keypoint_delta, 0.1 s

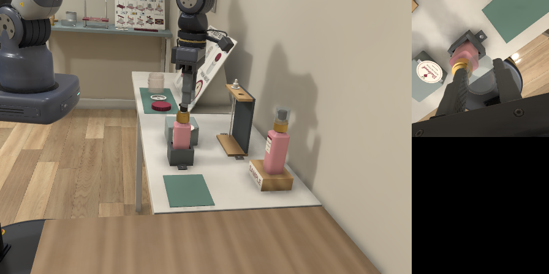R -17 270 882, 0 100 -1, -18 -1 -98, 33. Base. Camera 464, 3 39 92, 100 -9 0

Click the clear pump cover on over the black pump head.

R491493532492500468504501533 B500500500
